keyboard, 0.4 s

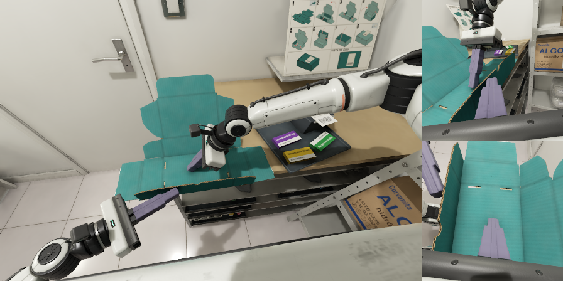R -68 493 266, -51 86 -2, -5 -1 100, 0. L -105 450 160, 80 17 58, 59 0 -81, 0. Base. Head -8 52. Camera 1352, 0 79 62, 100 0 0

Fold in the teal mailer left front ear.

L> a49 f23 s43 k5 e9 j10
